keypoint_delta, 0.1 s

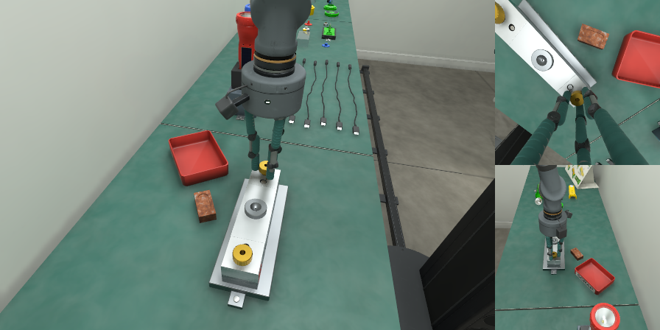R 45 377 428, 1 100 0, -98 1 21, 28. Camera 462, 1 66 75, 100 -2 0

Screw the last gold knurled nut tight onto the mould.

R500500499483500486517499517
